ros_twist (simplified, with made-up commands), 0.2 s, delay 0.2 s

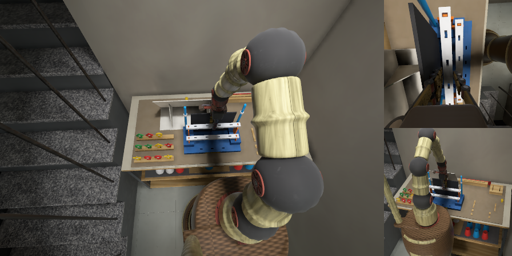R 511 -10 185, 0 1 -100, -100 9 0, 31. Base. Camera 43 183 1036, 48 -7 -88, -14 -99 0

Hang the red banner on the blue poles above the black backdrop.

twist: {linear: {x: 0.000, y: 0.000, z: 0.000}, angular: {x: 0.00, y: 0.00, z: 0.00}}
gripper: {position: 0.032}
cmd_vel: {linear: {x: 0.000, y: 0.000}, angular: {z: 0.00}}
